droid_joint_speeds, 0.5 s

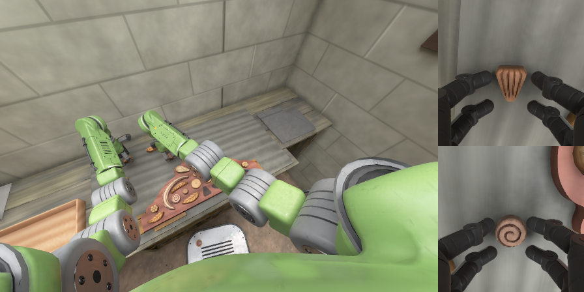R joints -37 47 23 19 146 108 -17, 560 164 47, 0 0 -100, -94 -34 0, 33, tips 18 -25 146, 18 24 146, -18 25 146, -18 -25 146. L joints 21 31 16 59 130 134 135, 585 393 46, 0 0 -100, -90 -44 0, 41, tips 19 29 146, 18 -28 145, -18 -28 146, -18 28 146. Torso joints 717. Base. Camera 105 -12 732, 55 -12 -83, -21 -98 0

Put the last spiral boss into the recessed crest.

[0.00, 0.05, -0.12, 0.00, 0.05, -0.10, 0.05, 0.74, 0.000, 0.000, 0.000, 0.000, 0.000, 0.000, 0.000, 0.000, 0.000, 0.000, 0.000, 0.000, 0.00, 0.02, -0.07, -0.02, 0.08, -0.11, 0.07, 0.64, 0.000, 0.000, 0.000, 0.000, 0.003, 0.001, 0.000, 0.000, 0.000, 0.000, 0.000, 0.000, 0.000, 0.000, 0.000, 0.000]
